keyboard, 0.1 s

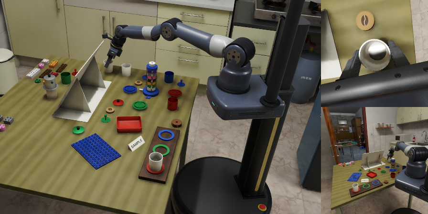R -256 974 1847, -40 91 4, 11 0 99, 55. Base. Camera 1813, 3 57 82, 100 -5 0

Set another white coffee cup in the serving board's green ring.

> d7 r16 s4 x2
